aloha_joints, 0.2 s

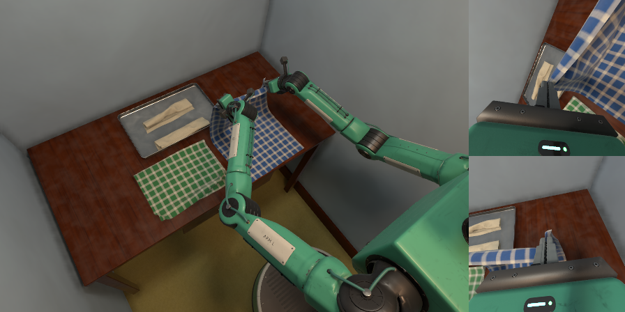R joints 46 10 -26 62 10 -57 21, 877 -211 1023, 73 -1 -68, -1 -100 0, 3. L joints 58 7 -59 58 14 -55 -25, 871 50 1035, 77 -2 -64, -63 -24 -74, 2. Torso joints 810. Base. Camera 248 516 1996, 36 -34 -87, -57 -82 9
[1.020, 0.130, -1.035, 1.008, 0.243, -0.964, -0.432, 0.02, 0.805, 0.173, -0.445, 1.083, 0.166, -0.998, 0.372, 0.02, 0.810, 0.000, 0.000, 0.000]

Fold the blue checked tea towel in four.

[1.005, 0.155, -1.059, 1.069, 0.273, -1.022, -0.422, 0.00, 0.782, 0.185, -0.450, 1.116, 0.185, -1.046, 0.372, 0.00, 0.809, 0.000, 0.000, 0.000]
